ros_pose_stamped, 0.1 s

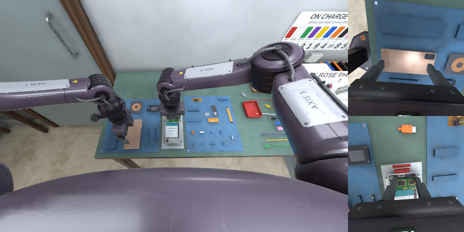R 473 1 36, 12 -6 -99, 2 -100 7, 44. L 384 217 59, 0 0 -100, 100 1 0, 104. Base. Head 0 60. Camera 123 2 660, 49 0 -87, 0 -100 0
right_pose: {position: {x: 0.4726, y: 0.0015, z: 0.0362}, orientation: {x: 0.997, y: 0.011, z: 0.062, w: 0.033}}
right_gripper: {position: 0.0440}
left_pose: {position: {x: 0.3844, y: 0.2173, z: 0.0590}, orientation: {x: -0.703, y: -0.712, z: 0.000, w: 0.001}}
left_gripper: {position: 0.1039}
base: {forward: 0.0000, left: 0.0000, turn_left: 0.000}
head: {pan: -0.002, tilt: 1.050}

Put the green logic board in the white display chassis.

right_pose: {position: {x: 0.4723, y: 0.0023, z: 0.0337}, orientation: {x: 0.997, y: 0.011, z: 0.066, w: 0.036}}
right_gripper: {position: 0.0410}
left_pose: {position: {x: 0.3844, y: 0.2177, z: 0.0590}, orientation: {x: -0.702, y: -0.712, z: 0.000, w: 0.001}}
